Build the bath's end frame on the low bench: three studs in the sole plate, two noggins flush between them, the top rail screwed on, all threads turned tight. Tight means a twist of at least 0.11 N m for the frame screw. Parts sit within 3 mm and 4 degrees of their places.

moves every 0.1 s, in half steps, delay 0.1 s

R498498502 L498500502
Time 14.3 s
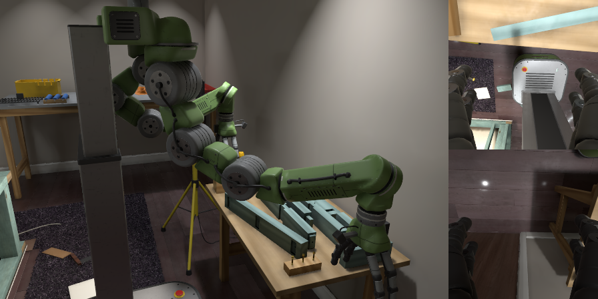C518 R584628420500600500464500593126t518426647i518574647m482574647r482426647e516580455 L505611584500600500536500407126t518574647i518426647m482426647r482574647e433575571

R498492502 L498494502
R498478500e500482500 L498480500e500482500
R498462500e500466500 L496464500e500466500
R498450500e502456500 L498450502e502458500
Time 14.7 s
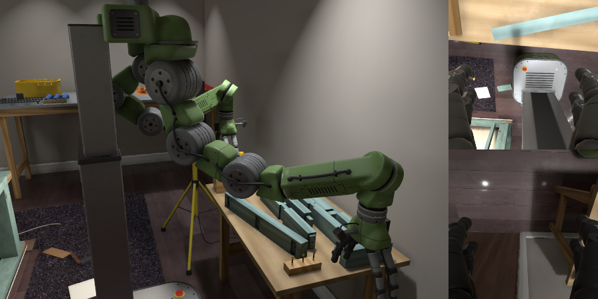C518 R584625420500600500464500593126t518426647i518574647m482574647r482426647e516579455 L505609584500600500536500407126t518574647i518426647m482426647r482574647e433573571

R498450502e502456500 L498450502e504458500
R498452502e500456500 L498454502e502458500
R498456502e500456500 L498460500e500458500
R498462502e500458500 L498464500e498458500
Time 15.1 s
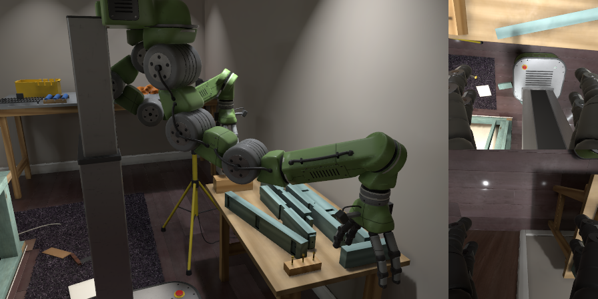C518 R584613420500600500464500593126t518426647i518574647m482574647r482426647e517567455 L505597584500600500536500407126t518574647i518426647m482426647r482574647e434561571

R498474502e498468500 L498474502e498468500
hold
hold
hold
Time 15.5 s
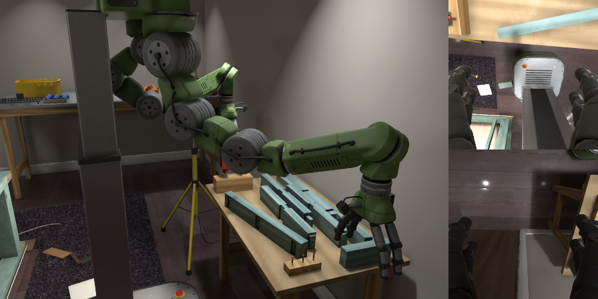C518 R584610420500600500464500593126t518426647i518574647m482574647r482426647e516562455 L505594584500600500536500407126t518574647i518426647m482426647r482574647e433557571

R498496500
hold
B502501502
B510504512
L498500502 B522510526
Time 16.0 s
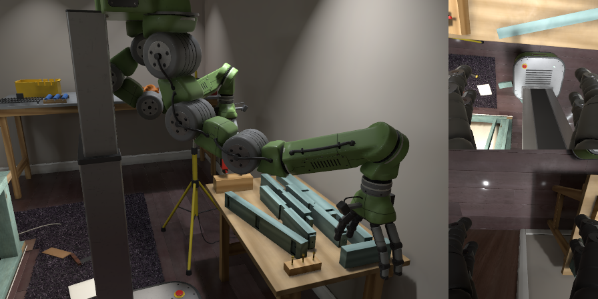C518 R584610421500600500464500593126t518426647i518574647m482574647r482426647e517563455 L505594584500600500536500407126t518574647i518426647m482426647r482574647e433557571

B533516540
B542521551
B548524558
B550525559
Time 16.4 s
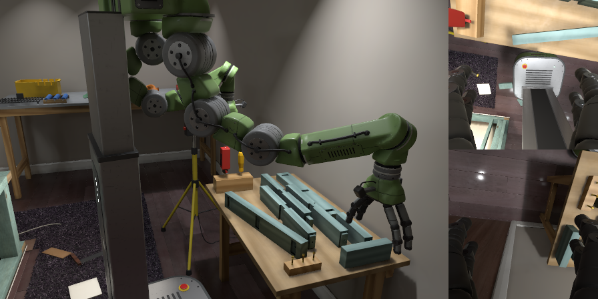C518 R607610454500600500452500587126t518426647i518574647m482574647r482426647e539563484 L507594605500600500548500412126t518574647i518426647m482426647r482574647e438557586

B547524556
B540520549
B531515538
B519510524
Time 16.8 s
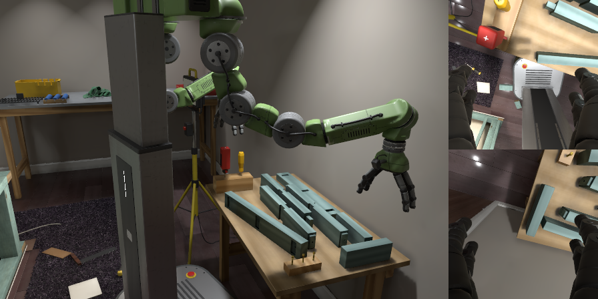C518 R628611496499600500439500580126t518426647i518574647m482574647r482426647e553563510 L507594631500600500560500420126t518574647i518426647m482426647r482574647e441557598

hold
hold
hold
hold
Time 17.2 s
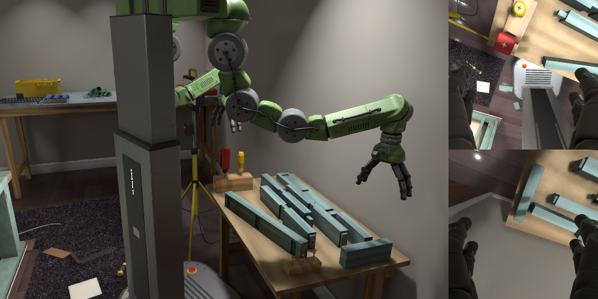C518 R631610507500600500436500577126t518426647i518574647m482574647r482426647e556563519 L504594637500600500564500423126t518574647i518426647m482426647r482574647e440557602

hold
hold
hold
hold
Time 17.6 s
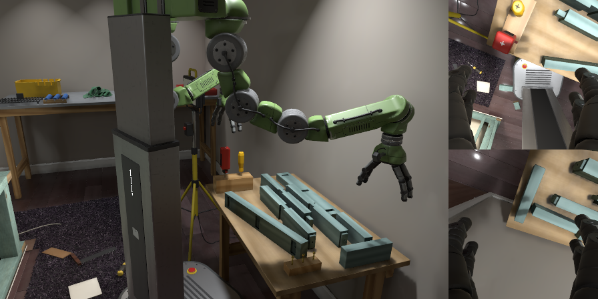C518 R631610507500600500436500577126t518426647i518574647m482574647r482426647e557563519 L505594637500600500564500423126t518574647i518426647m482426647r482574647e441557603

hold
hold
L510516501502494498500t500497500i500504500m500504500r500496500
L526534504502486498500t500491500i500509500m500509500r500491500
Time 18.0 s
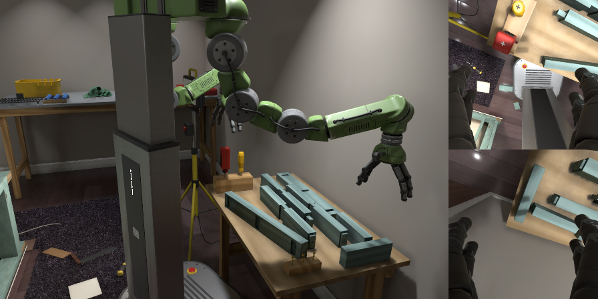C518 R631610507500600500436500577126t518426647i518574647m482574647r482426647e557563519 L505594637500600500564500423126t518574647i518426647m482426647r482574647e442559603

L544552503502478496500t500488500i500512500m500512500r500488500
Re500498500 L556562500502472496500t500490500i500511500m500511500r500489500e535548515
L563564495502466496500t500493500i500511500m500511500r500489500
L565560491502464496500t500494500i500511500m500511500r500489500
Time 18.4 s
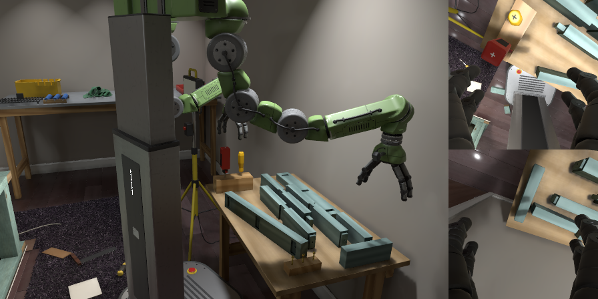C518 R631610507500600500436500577126t518426647i518574647m482574647r482426647e557562519 L514604638501600502575501434108t518562647i518438647m482438647r482562647e447566605

L565554489500464496500t500495500i500511500m500511500r500489500
L563552487500464498500t500494500i500511500m500511500r500489500
L561550487498464498500t500493500i500511500m500511500r500489500
L561548487498464498500t500492500i500511500m500511500r500489500
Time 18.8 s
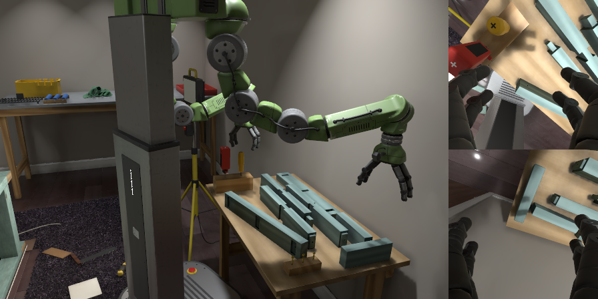C518 R631610507500600500436500577126t518426647i518574647m482574647r482426647e557562519 L530618635500600503591501459085t518554647i518453647m482453647r482547647e460575609

L561546487498464498500t500491500i500512500m500512500r500488500
L563542485498464500500t500491500i500512500m500512500r500488500
L561544485498464500500t500491500i500505500m500505500r500495500
L561546485500464498500t500491500i500505500m500505500r500495500
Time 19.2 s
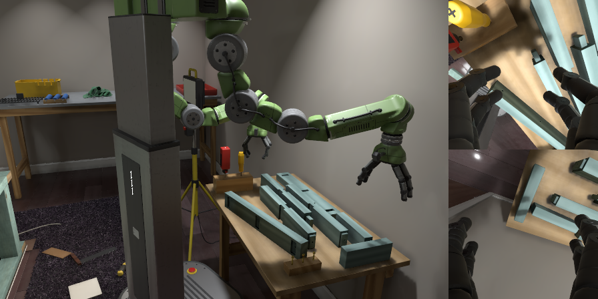C518 R631610507500600500436500577126t518426647i518574647m482574647r482426647e557562519 L542627632499600501598501481063t518544647i518465647m482465647r482535647e469577611

L561552485500466496500t500488500i500503500m500503500r500497500
L561556485498466496500t500494499i500512498m500512498r500488498
L557552484498464496500t500498500i500502500m500502500r500498500
L555548484498464496500t500497499i500503499m500503499r500497499
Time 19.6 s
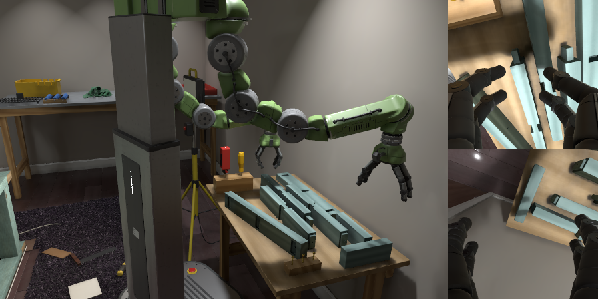C518 R631610507500600500436500577126t518426647i518574647m482574647r482426647e557563519 L558640629499600500599501511042t518532647i518474646m482474646r482526646e484576612

L545552488500470496500t500497500i500496500m500496500r500504500
L533554491500478498500i500497500m500497500r500503500
L514548495500488498500
L502536498
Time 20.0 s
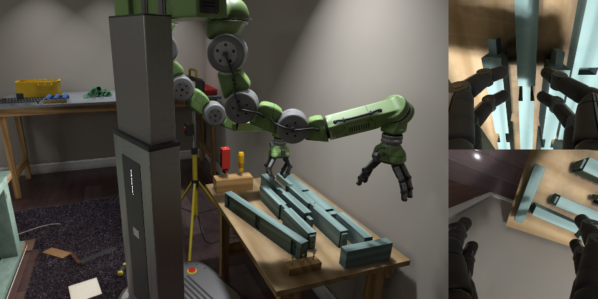C518 R631610507500600500436500577126t518426647i518574647m482574647r482426647e556563519 L566650626499600500596501529042t518529646i518472646m482472646r482528646e492573612

L496520500500498498500
hold
hold
hold
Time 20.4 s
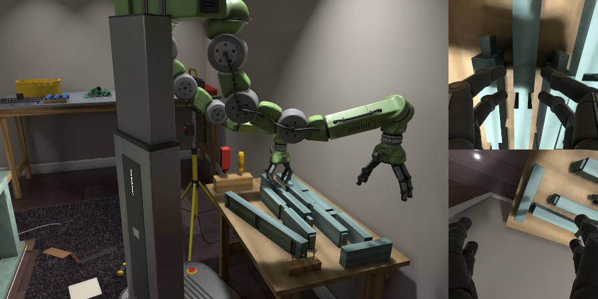C518 R631610507500600500436500577126t518426647i518574647m482574647r482426647e556563519 L567656626499600500595500531043t518529646i518471646m482471646r482529646e493572613

hold
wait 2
L496496502
hold
hold
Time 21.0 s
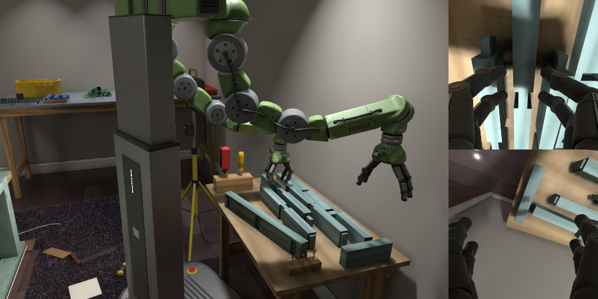C518 R631610507500600500436500577126t518426647i518574647m482574647r482426647e556562519 L567655626500600500595500531043t518529646i518471646m482471646r482529646e493573613

hold
L498514500
L498530500
L498538500
L498538500t500498500i500502500m500502500r500498500
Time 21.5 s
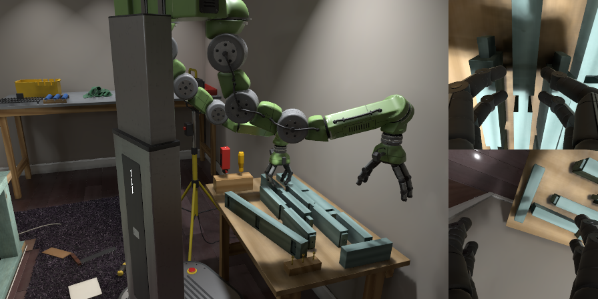C518 R631610507500600500436500577126t518426647i518574647m482574647r482426647e556562519 L567660626500600500595500531043t518529646i518471646m482471646r482529646e495571613

L498526500t500495500i500504500m500504500r500496500
L498510500i500504500m500504500r500496500
L496504500t500495500i500504500m500504500r500496500
Lt500495500i500504500m500504500r500496500
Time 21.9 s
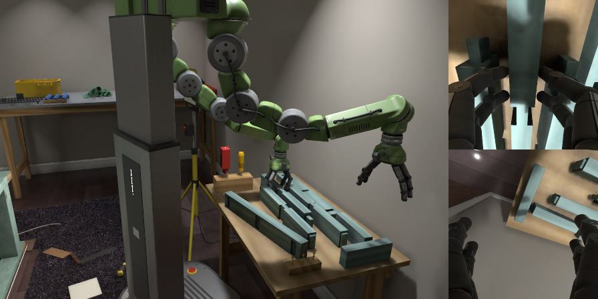C518 R631610507500600500436500577126t518426647i518574647m482574647r482426647e556562519 L567664626500600500595500531036t518525646i518474646m482474646r482527646e498570613

Lt500501500i500504500m500504500r500496500
Lt500501500i500499500m500499500r500499500
Lt500488496i500515495m500515495r500486495
Lt500477491i500530487m500530487r500470487
Lt500470486i500540479m500540479r500460479
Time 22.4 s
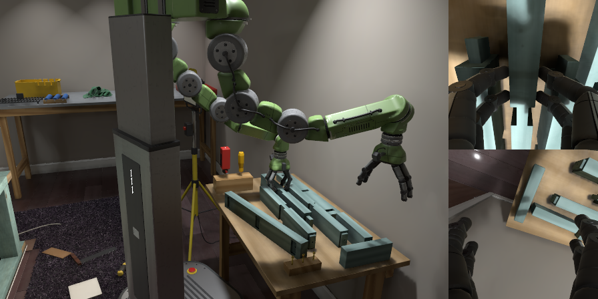C518 R631610507500600500436500577126t518426647i518574647m482574647r482426647e557562519 L567665626500600500595500531032t518524646i518476646m482476646r482524646e498570613

L496484500m500539480
L496462500i500538480
L500436500
L500422498504500500500r500462480
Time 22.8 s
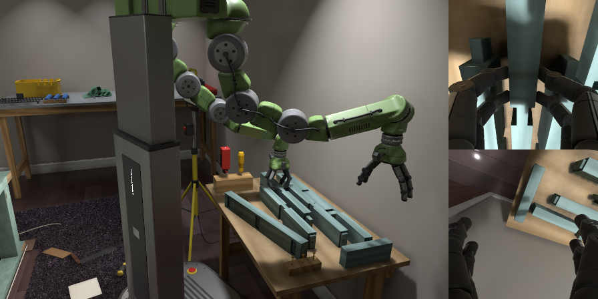C518 R632610507500600500436500577126t518426647i518574647m482574647r482426647e556562519 L567660626500600501595500532028t518522646i518478645m482477646r482522646e494572612

L500416496514502501500
L498422494526504502500
L499432492532504503500
L499438492536504501500
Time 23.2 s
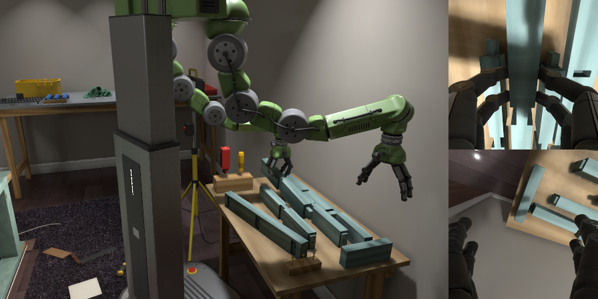C518 R631610507500600500436500577126t518426647i518574647m482574647r482426647e556562519 L567646626499599512595497530028t518522646i518478645m482478646r482522646e491573609

L496434496536504499500
L492432499536502499500
L488426503536502499500
L486420505538504499500
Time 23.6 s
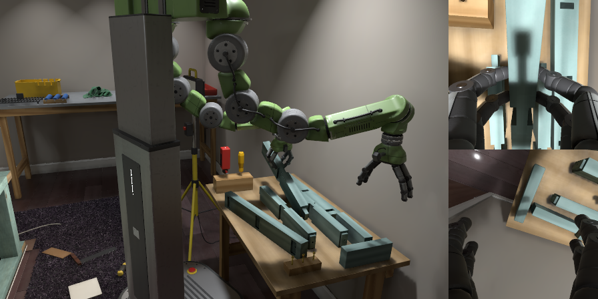C518 R632610507500600500436500577126t518426647i518574647m482574647r482426647e556562519 L565631626500591541596489525028t518522646i518478645m482477646r482522646e487573601

L481414507538504499500
L477410506536504497500
L473408508537506495500
L471408512537508495500
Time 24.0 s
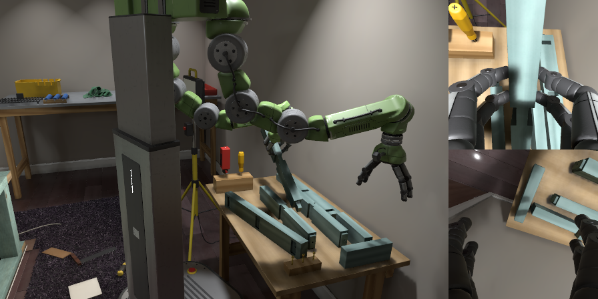C518 R631610507500600500436500577126t518426647i518574647m482574647r482426647e557562519 L562616628502578562596482519028t518522646i518478645m482477646r482522645e484573598

L471414514537510495500
L473422514535514495500
L477432516535518495500
L482442521533520495500
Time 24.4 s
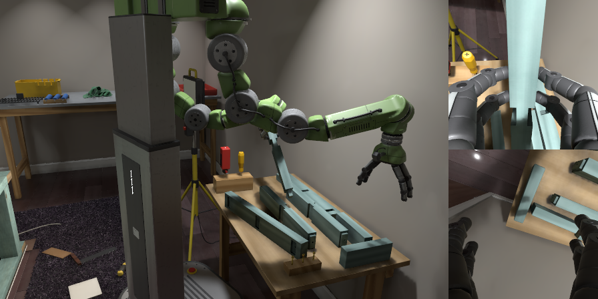C518 R631610507500600500436500577126t518426647i518574647m482574647r482426647e557562519 L556598631511560579597474505028t518522646i518478645m482477646r482522645e475575596

L486454523532520499500
L490460523530522500500
L496468524530524502500
L498476524528524504500
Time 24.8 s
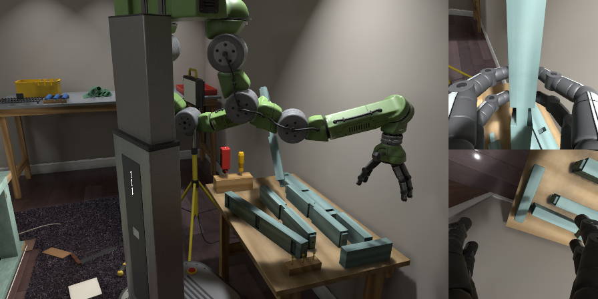C518 R631610507500600500436500577126t518426647i518574647m482574647r482426647e557562519 L554587636526540588595474484028t518522646i518478645m482477646r482522645e464578598

L502484526528524506500
L504492526527524508500
L506498525527524508500
L506500527528524506500
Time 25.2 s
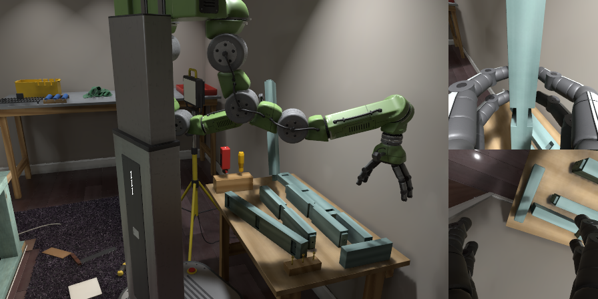C518 R631610507500600500436500577126t518426647i518574647m482574647r482426647e557562519 L556583642540523588591485462028t518522646i518478645m482477646r482522645e455581601

L506502531530524504500
L505502535530524502500
L503502536530522496500
L499498540531520490500
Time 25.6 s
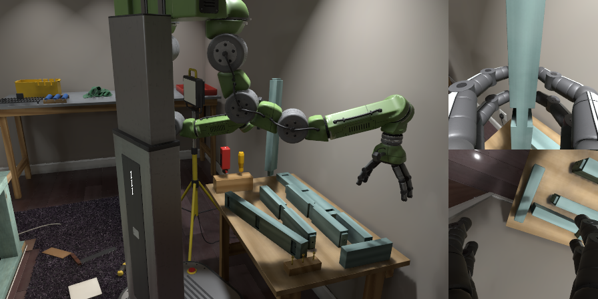C518 R631610507500600500436500577126t518426647i518574647m482574647r482426647e557562519 L559584649557505582582500443028t518522646i518478645m482477646r482522645e445584603

L495492542529520484500
L493486542526520480500
L493484540522520476500
L493484538520522475500
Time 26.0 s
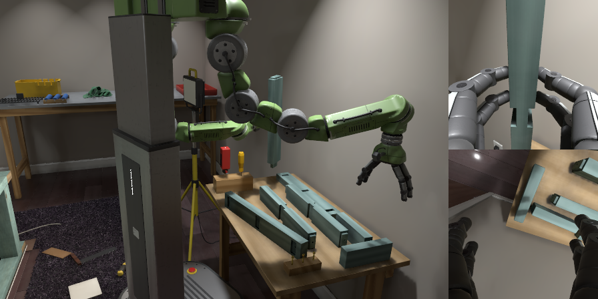C518 R631610507500600500436500577126t518426647i518574647m482574647r482426647e557562519 L559581658567482572573503432028t518522646i518478645m482477646r482522645e440587603

L497488536516526477500
L503496534511530483500
L511508535505530492500
L519520538498528502500
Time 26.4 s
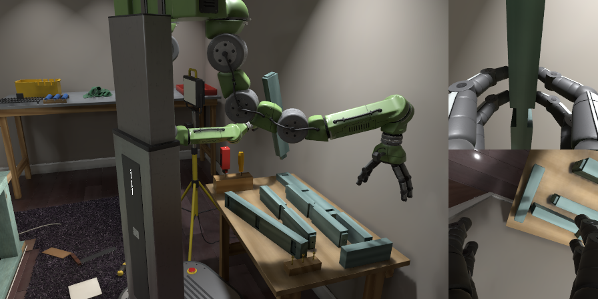C518 R631610507500600500436500577126t518426647i518574647m482574647r482426647e557562519 L559580664575466557561502420028t518522646i518478645m482477646r482522645e440590602

L521524540493526508500
L527526540489524513500
L533526543487520517500
L541516539486518523500
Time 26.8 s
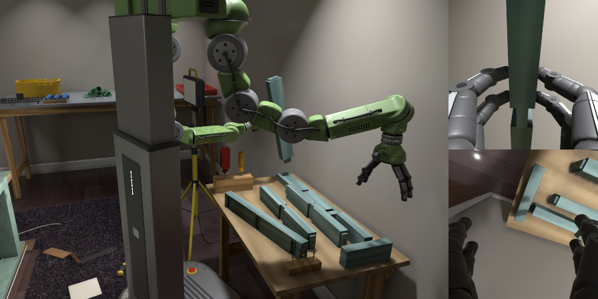C518 R631610507500600500436500577126t518426647i518574647m482574647r482426647e557562519 L565586672587474542544501410028t518522646i518478645m482478646r482522645e446590605

L545502534486516527500
L540500521490512525500
L532508507492510519500
L518518497495506512500
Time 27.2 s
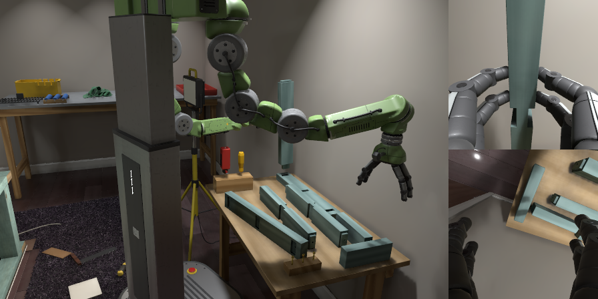C518 R631610507500600500436500577126t518426647i518574647m482574647r482426647e557562519 L575591680594496533533500406028t518522646i518478645m482477646r482522645e456582614

L506524496
L498520496
hold
L498496498
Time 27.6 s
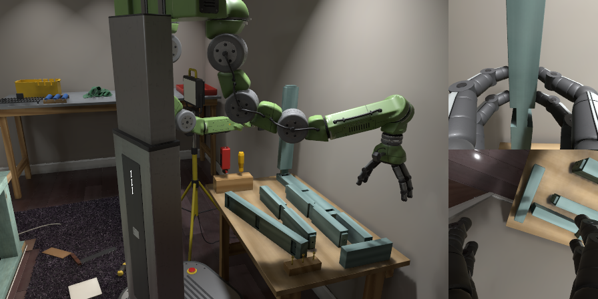C518 R631610507500600500436500577126t518426647i518574647m482574647r482426647e557562519 L577596680595500532532500405028t518522646i518478645m482478646r482522645e456582614

hold
hold
hold
hold
L496494500
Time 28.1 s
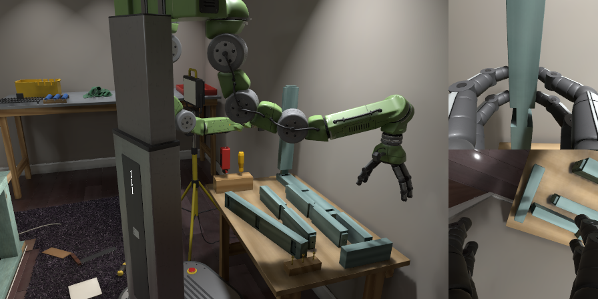C518 R631610507500600500436500577126t518426647i518574647m482574647r482426647e557562519 L577596680595500532532500405028t518522646i518478645m482478646r482522645e457582614

hold
hold
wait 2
L500500498502500498500
L502504498
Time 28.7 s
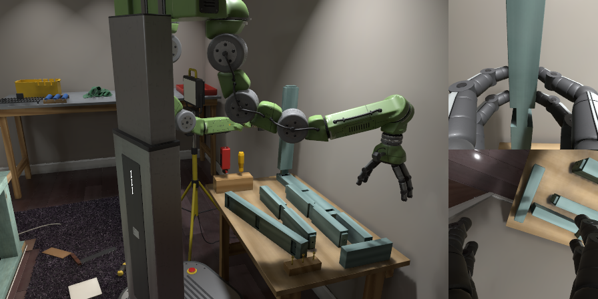C518 R631610507500600500436500577126t518426647i518574647m482574647r482426647e557562519 L577596680595500532532500405028t518522646i518478645m482478646r482522645e457582614

L500506500
L498508500500500498500
L498508500
L498506500
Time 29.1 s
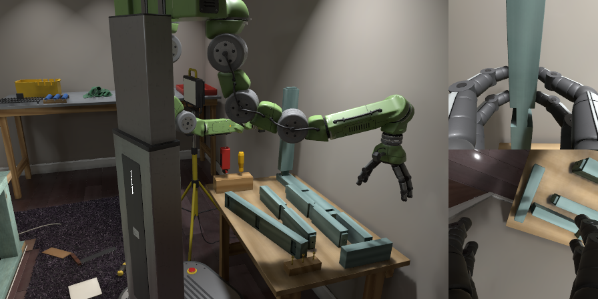C518 R631610507500600500436500577126t518426647i518574647m482574647r482426647e557562519 L578598679595499532532500405028t518522646i518478645m482478646r482522645e457583615

L496510500
L496514500
L498506500
L496506500
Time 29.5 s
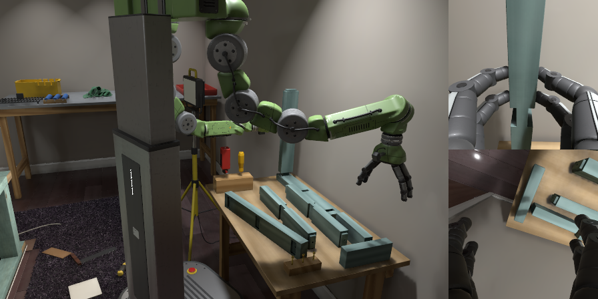C518 R631610507500600500436500577126t518426647i518574647m482574647r482426647e557562519 L578601680595499532532500405028t518522646i518478645m482478646r482522645e458584615

L496506500
L496506500
L498508500
L498508500
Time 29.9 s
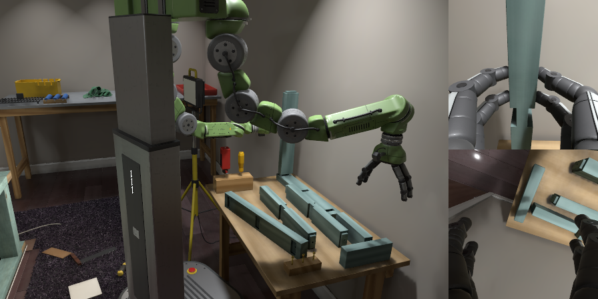C518 R631610507500600500436500577126t518426647i518574647m482574647r482426647e557562519 L578603679595499532532500405028t518522646i518478645m482478646r482522645e458585615

L498508500
L496506500
L496506500t500476490i500534484m500534483r500467485
L496504500t500490497i500515495m500516495r500485495
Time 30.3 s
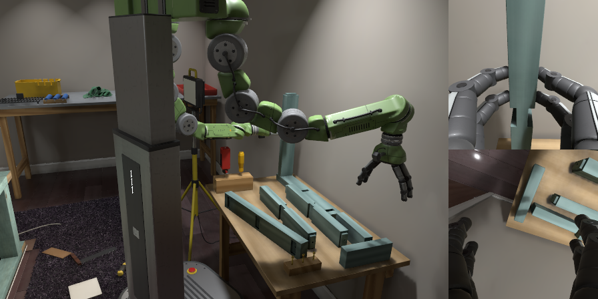C518 R631610507500600500436500577126t518426647i518574647m482574647r482426647e557562519 L578605679595499532532500405028t518522646i518478645m482477646r482522645e458586615

Lt500501500i500500501m500500501r500500501
Lt500501500i500499500m500499500r500501500
L498504500t500501500i500499500m500499500r500501500
Lt500501499i500499499m500499499r500501499
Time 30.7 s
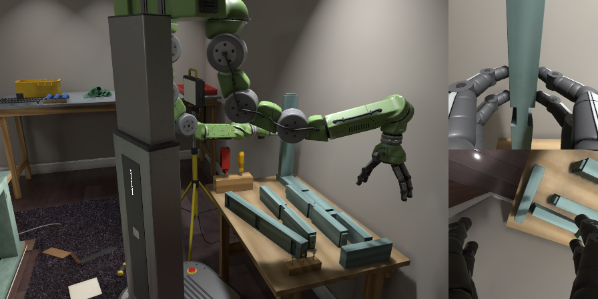C518 R631610507500600500436500577126t518426647i518574647m482574647r482426647e557562519 L578606679595499532532500405033t518524646i518476646m482476646r482524646e458586615

Lt500504500i500496500m500496500r500504500
Lt500506500i500494500m500494500r500506500
hold
hold
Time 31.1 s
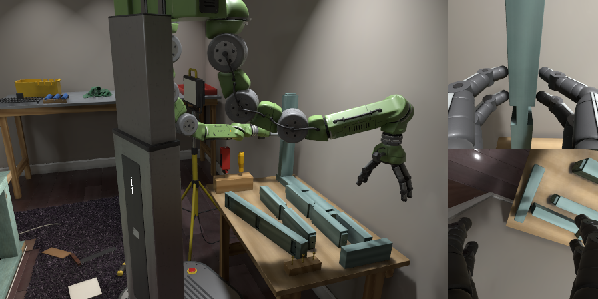C518 R631610507500600500436500577126t518426647i518574647m482574647r482426647e557562519 L578606679595499532532500405040t518528646i518472646m482472646r482527646e458586615

Lr500502501
Lt500501501
hold
hold
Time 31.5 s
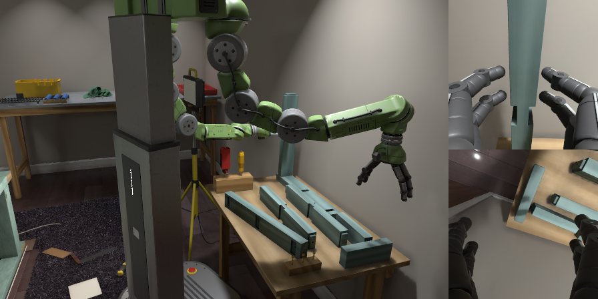C518 R631610507500600500436500577126t518426647i518574647m482574647r482426647e557562519 L578606679595499532532500405046t518531646i518469646m482469646r482531647e458586615

hold
hold
hold
L498500500
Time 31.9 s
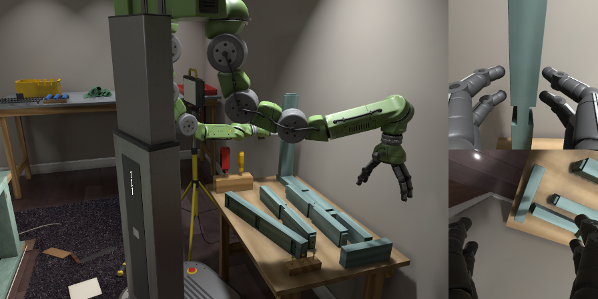C518 R631610507500600500436500577126t518426647i518574647m482574647r482426647e557562519 L578606679595499532532500405046t518531647i518469646m482469646r482531647e458586615

hold
hold
hold
hold
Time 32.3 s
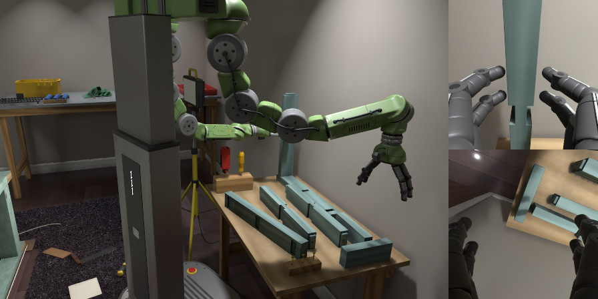C518 R631610507500600500436500577126t518426647i518574647m482574647r482426647e557562519 L578606679595499532532500405046t518531647i518469646m482469646r482531647e458586615

hold
hold
hold
hold
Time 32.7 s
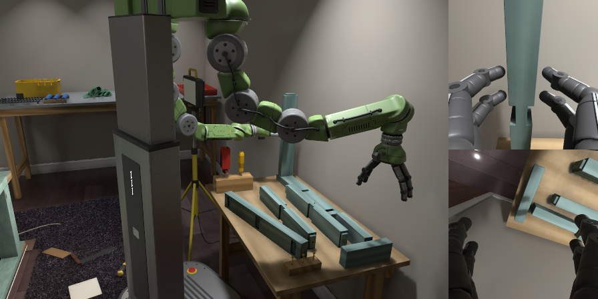C518 R631610507500600500436500577126t518426647i518574647m482574647r482426647e557562519 L578606679595499532532500405046t518531647i518469646m482469646r482531647e458586615

hold
R491506517500494500500t500503500i500497500m500497500r500503500 L474498494
R485516539500486500500t500509500i500491500m500491500r500509500 L451498486
R477526560500476500500t500512500i500488500m500488500r500512500 L433500479
R470532576500470500500t500510500i500489500m500489500r500511500 L425496480
